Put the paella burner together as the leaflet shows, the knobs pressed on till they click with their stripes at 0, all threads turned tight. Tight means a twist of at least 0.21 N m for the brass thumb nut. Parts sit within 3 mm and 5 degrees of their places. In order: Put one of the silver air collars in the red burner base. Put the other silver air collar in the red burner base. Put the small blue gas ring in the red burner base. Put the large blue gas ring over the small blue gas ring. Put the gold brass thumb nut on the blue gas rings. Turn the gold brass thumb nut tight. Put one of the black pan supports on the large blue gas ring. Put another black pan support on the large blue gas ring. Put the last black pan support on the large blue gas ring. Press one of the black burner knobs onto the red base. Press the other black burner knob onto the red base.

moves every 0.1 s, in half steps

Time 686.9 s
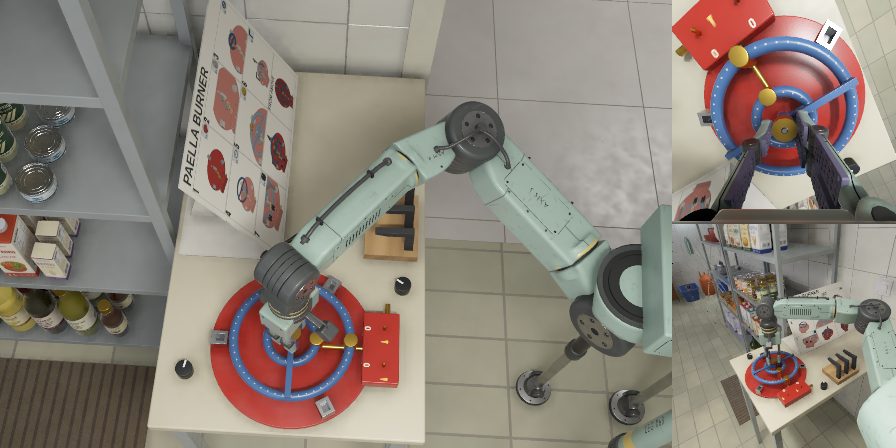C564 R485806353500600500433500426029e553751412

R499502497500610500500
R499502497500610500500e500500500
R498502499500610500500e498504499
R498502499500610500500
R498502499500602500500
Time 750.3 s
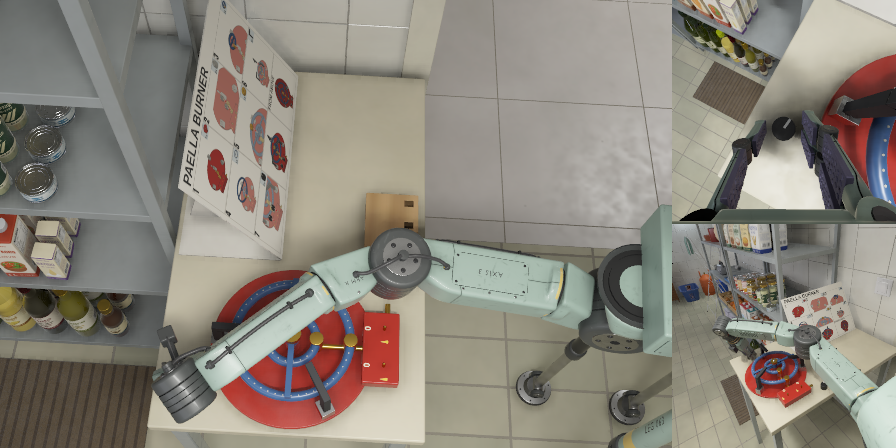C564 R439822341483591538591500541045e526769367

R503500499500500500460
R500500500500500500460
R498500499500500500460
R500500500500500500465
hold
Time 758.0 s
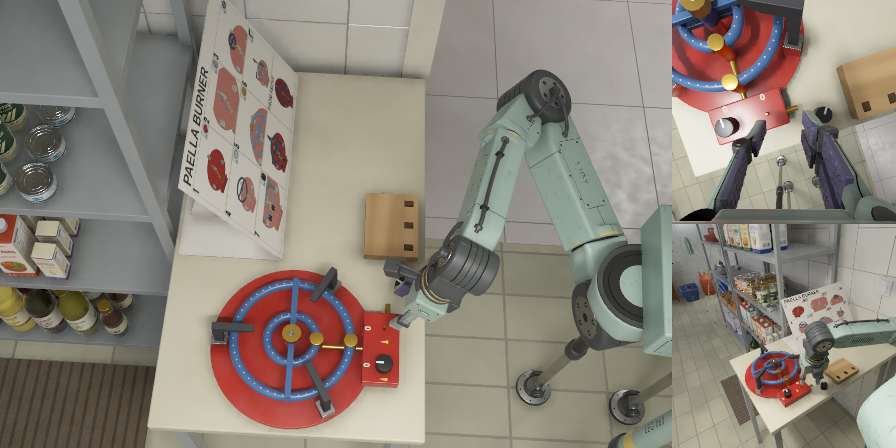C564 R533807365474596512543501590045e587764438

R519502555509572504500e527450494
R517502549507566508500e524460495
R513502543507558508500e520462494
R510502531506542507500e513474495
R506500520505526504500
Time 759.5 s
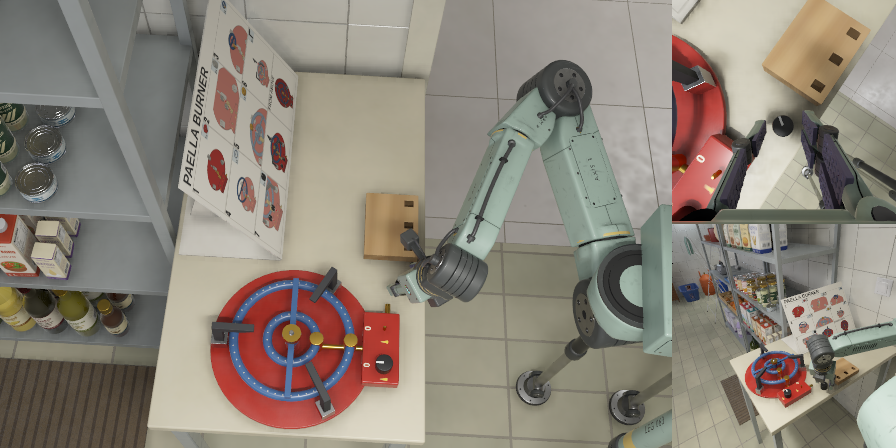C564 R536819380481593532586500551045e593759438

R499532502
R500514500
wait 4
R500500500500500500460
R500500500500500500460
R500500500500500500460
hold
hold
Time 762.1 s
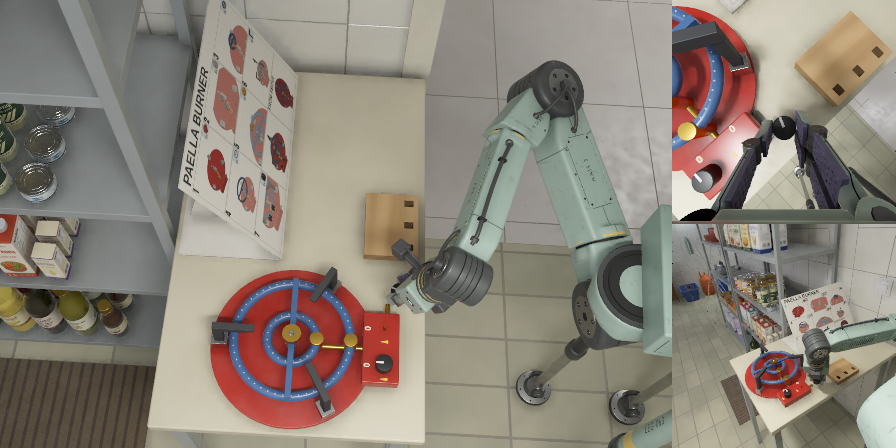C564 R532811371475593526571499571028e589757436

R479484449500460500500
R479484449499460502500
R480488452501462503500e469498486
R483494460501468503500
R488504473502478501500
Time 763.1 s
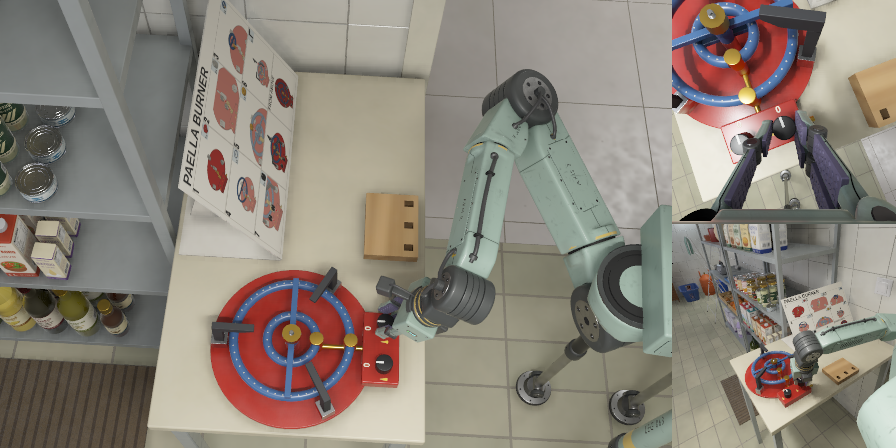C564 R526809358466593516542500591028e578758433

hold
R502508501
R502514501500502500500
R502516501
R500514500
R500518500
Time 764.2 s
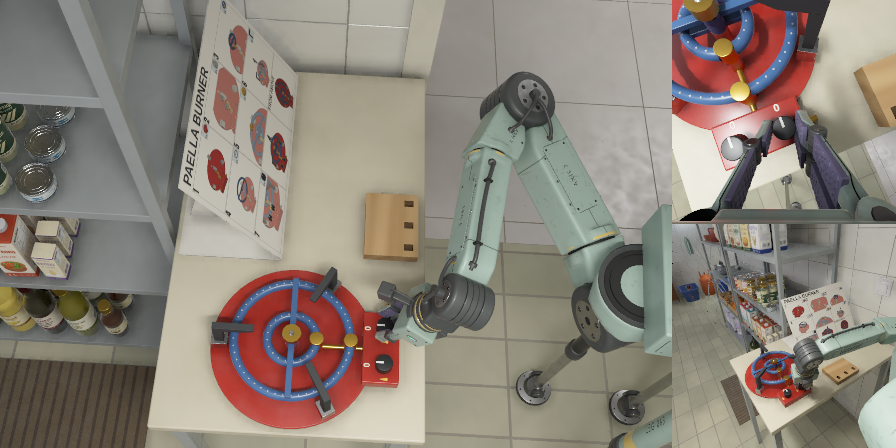C564 R527815358465592517543500590028e577761433

hold
hold
R500506500
R500496500
R500492500
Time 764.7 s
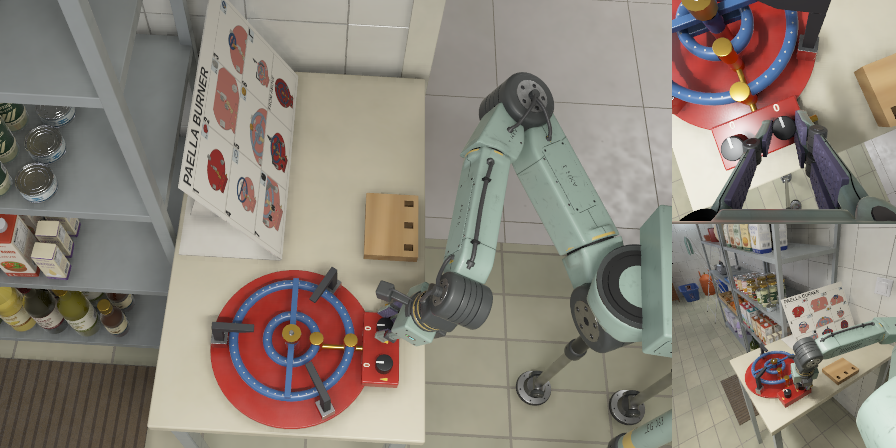C564 R527815358467593516543500590028e577761433

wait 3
R501494498
R501496498
hold
hold
R500496500500500500510
hold
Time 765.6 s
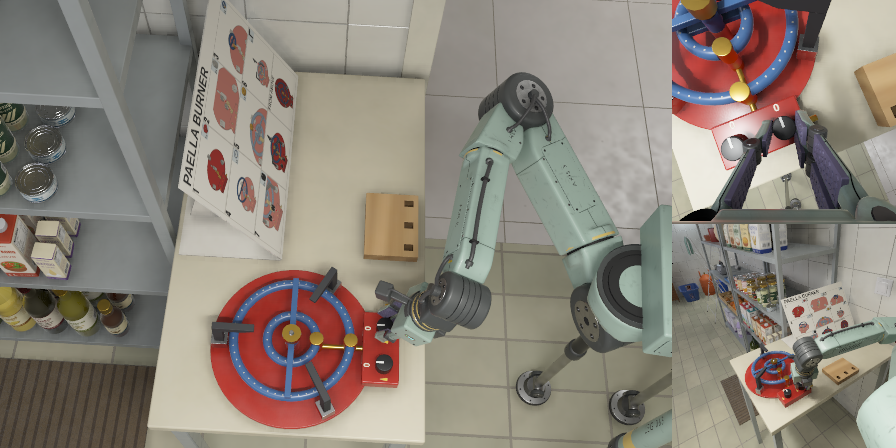C564 R526814358467593516543500590029e577761433

hold
hold
hold
hold
R500482500500500500522e505486498
R501460498e507478499
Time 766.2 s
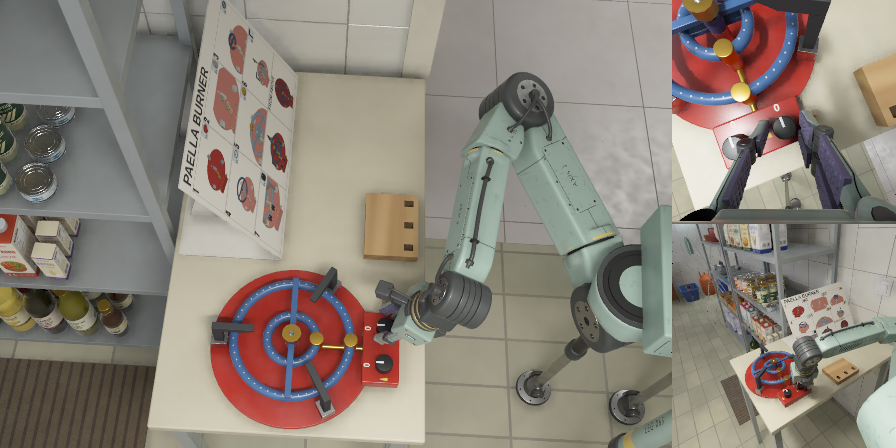C564 R526813358467593516543500590039e577760433

R502434495495498502500e515478500
R503420493491498505500e518484504
R502410490486498507500e522488505
R502410486483496508500e517494506
R502418486483496508500e514494502
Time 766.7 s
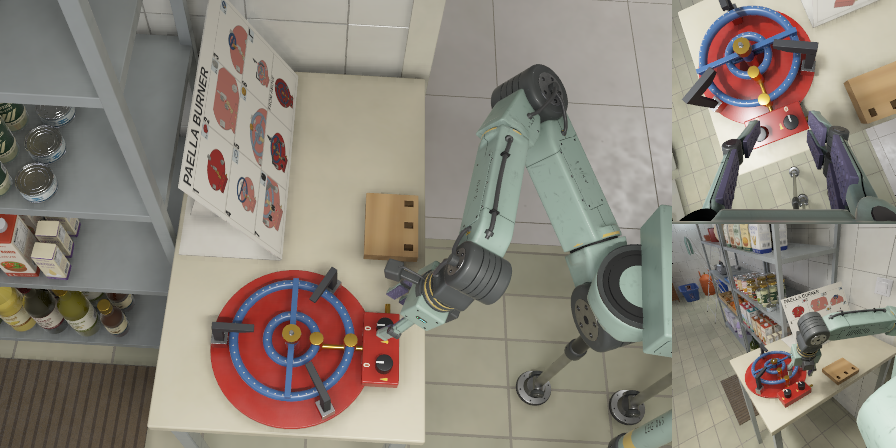C564 R527793356462592507541510591060e582756434

R503434488488498508500
R501454492491498505500
R500470496
R501486498497500501500
hold
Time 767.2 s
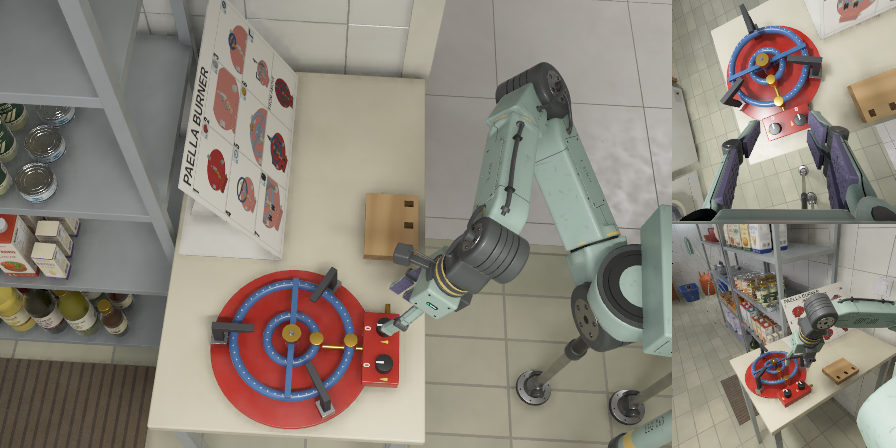C564 R528781354459591500539517590060e583755434

hold
hold
hold
hold
hold
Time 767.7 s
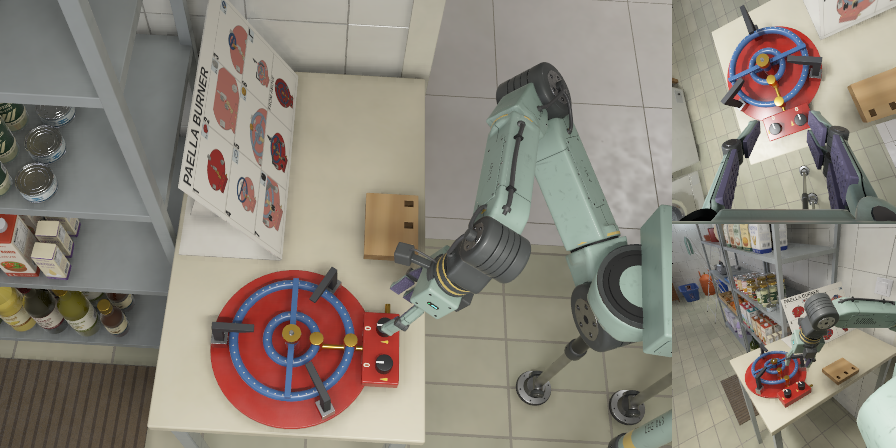C564 R528781354458591500539518590060e583755434

hold
hold
hold
hold
hold
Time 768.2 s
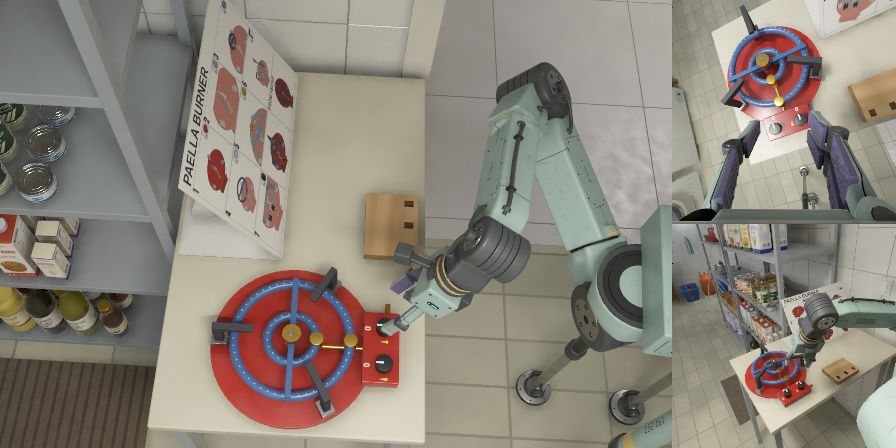C564 R528781354458591500539518590060e583755434

done
